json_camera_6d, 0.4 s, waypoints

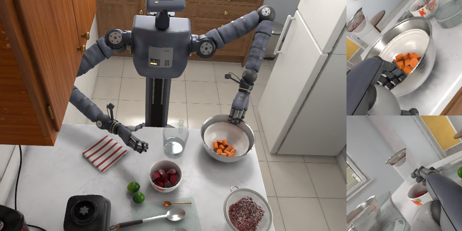R -120 87 1418, 97 6 23, 16 55 -82, 96, tips 15 -33 110, 21 127 110, 4 127 112, -13 127 108, -29 120 89. L 299 9 1569, -14 78 61, 34 -54 77, 50, tips 15 -14 124, 21 -80 125, 4 -79 125, -12 -79 122, -28 -82 109. Camera 1235, 8 -68 -73
{"right": {"position": [-0.120, 0.087, 1.418], "rotation": [0.177, -0.831, -0.527, 0.164, 0.553, -0.817], "gripper": 0.096, "thumb": [0.015, -0.033, 0.110], "index": [0.021, 0.127, 0.110], "middle": [0.004, 0.127, 0.112], "ring": [-0.013, 0.127, 0.108], "little": [-0.029, 0.120, 0.089]}, "left": {"position": [0.299, 0.009, 1.569], "rotation": [-0.929, -0.318, 0.190, 0.341, -0.536, 0.772], "gripper": 0.050, "thumb": [0.015, -0.014, 0.124], "index": [0.021, -0.080, 0.125], "middle": [0.004, -0.079, 0.125], "ring": [-0.012, -0.079, 0.122], "little": [-0.028, -0.082, 0.109]}}

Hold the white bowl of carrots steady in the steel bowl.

{"right": {"position": [-0.120, 0.087, 1.418], "rotation": [0.178, -0.831, -0.527, 0.164, 0.553, -0.817], "gripper": 0.096, "thumb": [0.015, -0.033, 0.110], "index": [0.021, 0.127, 0.110], "middle": [0.004, 0.127, 0.112], "ring": [-0.013, 0.126, 0.108], "little": [-0.030, 0.122, 0.087]}, "left": {"position": [0.286, 0.036, 1.561], "rotation": [-0.929, -0.319, 0.190, 0.342, -0.536, 0.772], "gripper": 0.037, "thumb": [0.015, -0.021, 0.124], "index": [0.021, -0.072, 0.125], "middle": [0.004, -0.071, 0.126], "ring": [-0.012, -0.071, 0.122], "little": [-0.028, -0.074, 0.109]}}
